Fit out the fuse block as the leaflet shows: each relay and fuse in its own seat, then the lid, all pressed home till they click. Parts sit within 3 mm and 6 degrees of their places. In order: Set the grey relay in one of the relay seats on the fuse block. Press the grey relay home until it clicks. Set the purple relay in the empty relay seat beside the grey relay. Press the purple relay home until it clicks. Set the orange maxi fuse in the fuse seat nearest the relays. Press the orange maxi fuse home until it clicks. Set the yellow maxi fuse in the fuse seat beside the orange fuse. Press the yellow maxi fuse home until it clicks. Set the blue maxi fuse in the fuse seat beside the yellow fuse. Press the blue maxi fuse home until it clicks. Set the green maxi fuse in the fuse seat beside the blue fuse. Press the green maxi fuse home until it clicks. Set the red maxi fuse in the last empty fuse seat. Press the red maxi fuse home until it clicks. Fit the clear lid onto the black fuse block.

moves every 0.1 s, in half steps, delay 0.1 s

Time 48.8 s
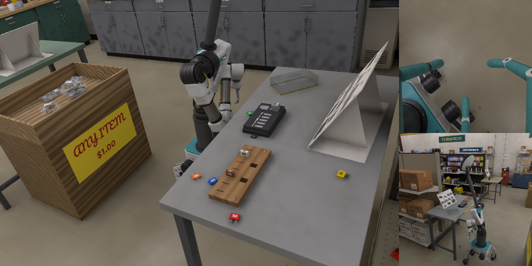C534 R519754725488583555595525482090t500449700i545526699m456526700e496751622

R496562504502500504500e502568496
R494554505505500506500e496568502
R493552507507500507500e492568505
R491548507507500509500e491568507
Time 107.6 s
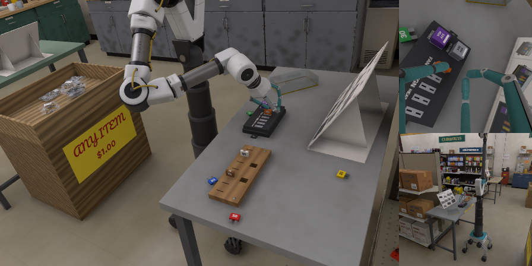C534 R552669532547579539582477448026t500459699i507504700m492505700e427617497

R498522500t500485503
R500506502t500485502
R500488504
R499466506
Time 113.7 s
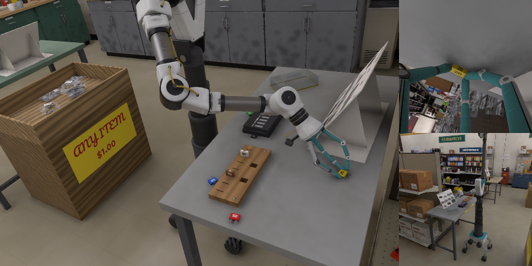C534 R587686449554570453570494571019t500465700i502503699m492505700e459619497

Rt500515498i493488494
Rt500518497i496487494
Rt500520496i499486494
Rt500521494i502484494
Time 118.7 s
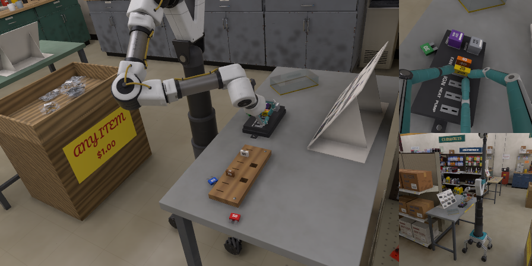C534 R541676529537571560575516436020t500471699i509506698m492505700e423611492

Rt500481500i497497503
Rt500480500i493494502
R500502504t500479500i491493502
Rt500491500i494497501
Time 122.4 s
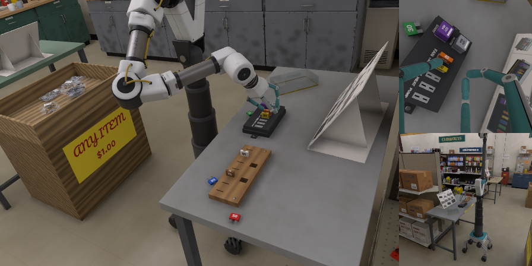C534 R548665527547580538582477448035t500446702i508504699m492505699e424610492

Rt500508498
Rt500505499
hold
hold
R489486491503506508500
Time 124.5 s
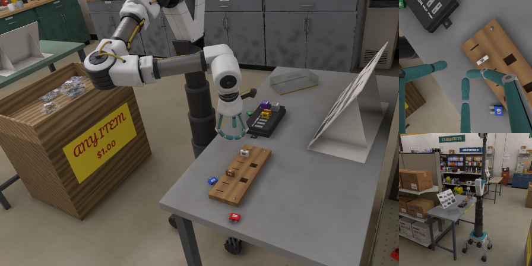C534 R502663481499595530476529407029t500455700i508504699m492504699e413584482

R406522407481572554500
R408526407479572552500
R408528409475570551500
R416528420474562545500
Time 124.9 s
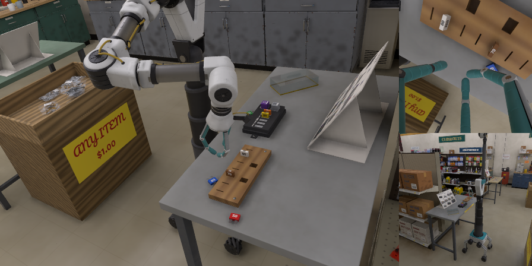C534 R486667466483595526437510423029t500455700i508504699m492504699e414584481

R427528431476552539500
R445526449479540528500
R462522464484528520500
R478514480489516513500
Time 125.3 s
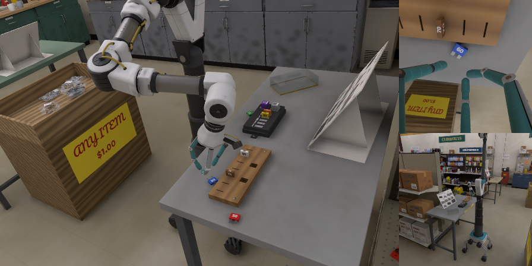C534 R474672453470593522417486446029t500455700i508504699m492504699e416586481

R487506493495508507500
hold
R498498502
hold
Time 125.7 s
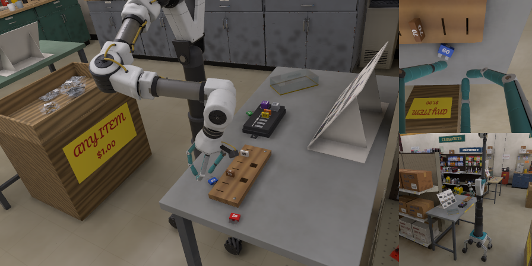C534 R471674451466592521414479453029t500455700i508504699m492504699e417587481

hold
R504516504
R507534505
R505542506
R502538504498500500500
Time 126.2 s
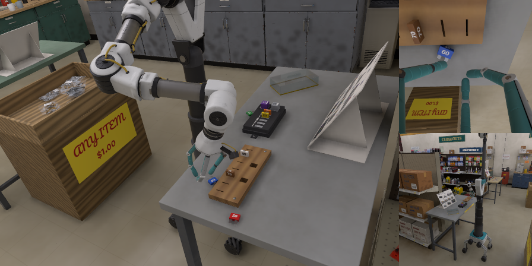C534 R471675450466592520414479453029t500455700i508504699m492504699e417588482

R500528502
R498520504
R495512507
R489504507
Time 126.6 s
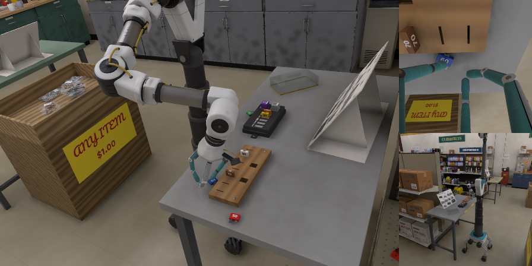C534 R471681451466592520414479453029t500455700i508504699m492504699e419591482

R477504510
R469504513t500498500
R463504516
R461504516t500497500
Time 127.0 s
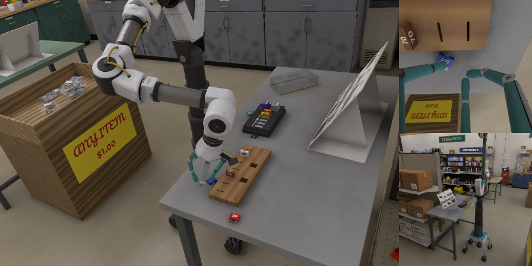C534 R469681451467592520414480453029t500456699i508504699m492504699e416590482

R465504516t500498501
R471500513
R479490510t500500502
R487478507502500504500t500501502
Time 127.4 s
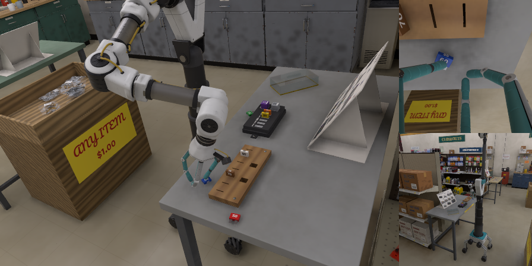C534 R465681453468592520414480453030t500454699i508504699m492504699e412586483

R498470504512504503500t500503501
R508468503526510503500
R518478502543516504500t500501499
R522492502553518505500t500499499e596554490
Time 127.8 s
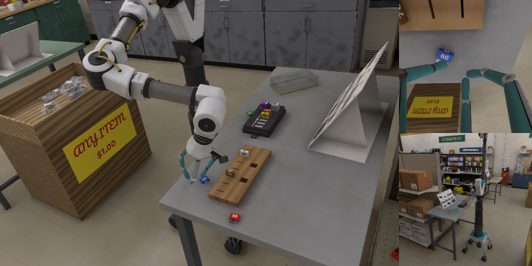C534 R463679454467591523414480453029t500456701i508504699m492504699e412585482

R524502504553518505500t500499499e609546487
R520508504547516503500e607532487
R517508504534512503500e589520489
R511508505522508502500e570514493
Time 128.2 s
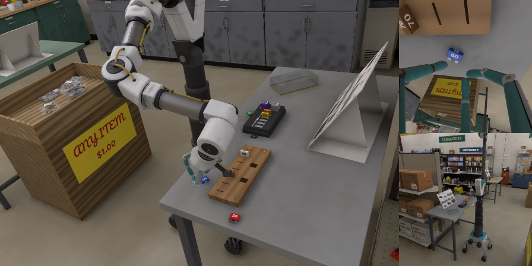C534 R467678455469580552409491459029t500456700i508504699m492504699e426592481

R505504506512504501500e544510496
hold
hold
hold
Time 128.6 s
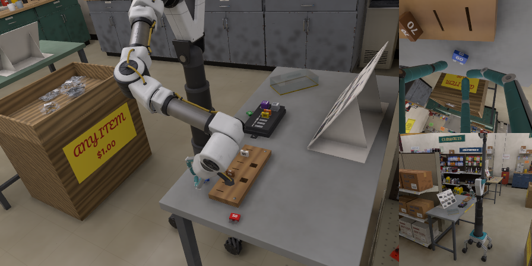C534 R468679456470573561408495461029t500456700i508504699m492504699e434594480

hold
R502512504e520502498
R505524506498502500500e526504495
R507532505e530506499
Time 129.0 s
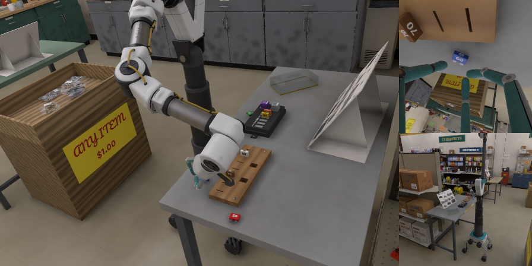C534 R469679456470573561408495461029t500456700i508504699m492504699e434594480

R505532506e528510499
R502524504
R500518504
hold
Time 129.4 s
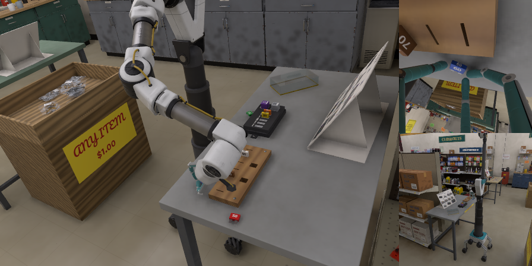C534 R469685456470574561408494462029t500456700i508504699m492504699e437594480

hold
Ri502501502
R499500506i504501503
Ri506501504
Rt500499499i508501503
Rt500513500i505500502
Ri500496498
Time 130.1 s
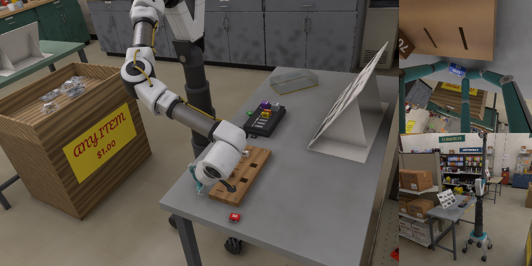C534 R470685456471574561408494462027t500456700i505504700m492504699e438595480

Ri498494496
Rt500506500i497492495
Rt500509499i495491495
Rt500512498i494489495
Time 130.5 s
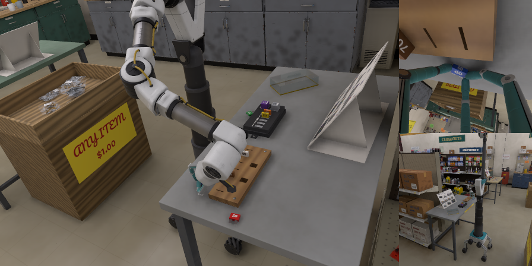C534 R470685456471574561408494462020t500465700i505504698m492504699e438595480

Rt500514497i494488496
Rt500517497i493487498m501500500
Rt500519496i493485498
Rt500520496i493483498m502499500
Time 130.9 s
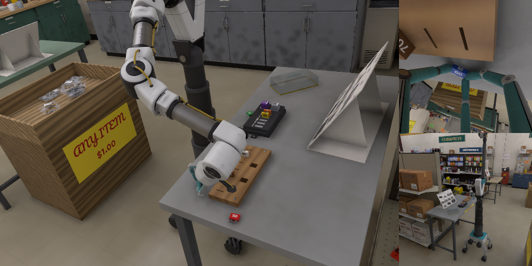C534 R470686456471574561408495462019t500467700i503504697m492505700e438595480

Rt500520496i493479496m501499500
hold
hold
hold
